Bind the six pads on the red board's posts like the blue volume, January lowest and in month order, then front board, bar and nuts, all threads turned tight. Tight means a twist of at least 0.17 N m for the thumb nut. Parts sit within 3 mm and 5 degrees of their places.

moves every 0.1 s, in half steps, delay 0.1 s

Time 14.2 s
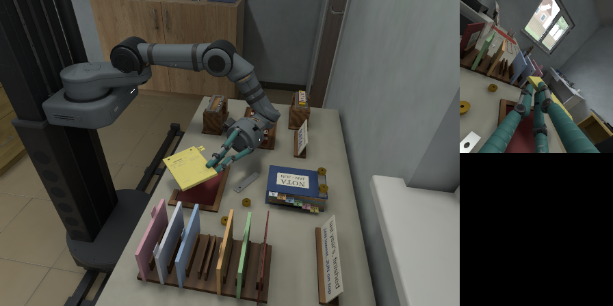C538 R487640407443503418491400502014e493591474

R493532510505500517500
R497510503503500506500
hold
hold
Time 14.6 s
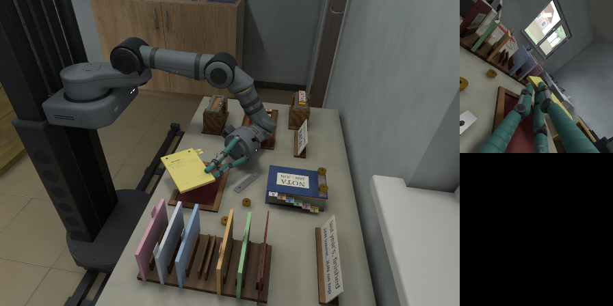C538 R486644409442500418500400500014e493596475

R507472493497500491500e497472503
R515444486496500481500
R521436475494500464500
R527440464490500452500
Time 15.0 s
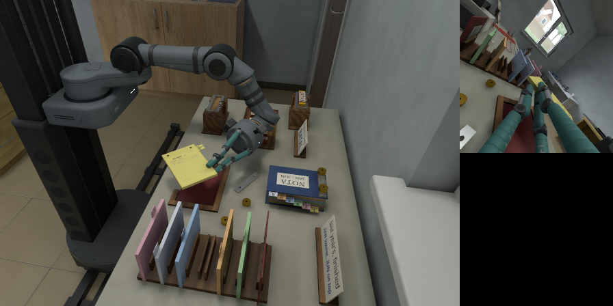C538 R489634406443507418484401502014e492586474

R528446460491502446500
R525450460491500443500e473434492
R520452462489500444500
R514456465489500444500
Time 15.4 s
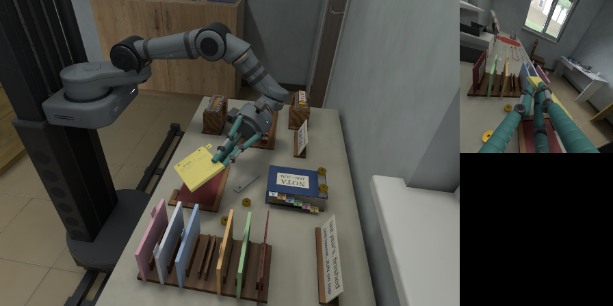C538 R494624398448523418449414508014e488574472

R510462464491500443500
R505464465491500443500
R500468467491500443500
R498472469491500443500
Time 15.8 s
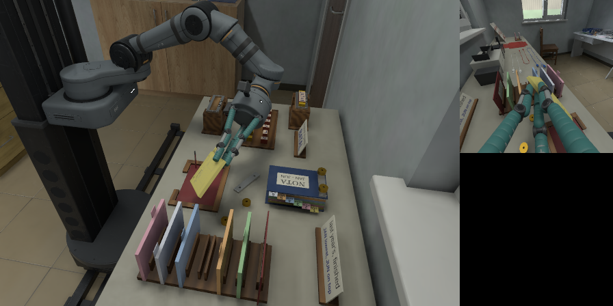C538 R496615389463538415415450514014e476556471

R497478467491502443500
R493486463491502443500e448468502
R489500450492502450500e451484494
R485510440493500460500
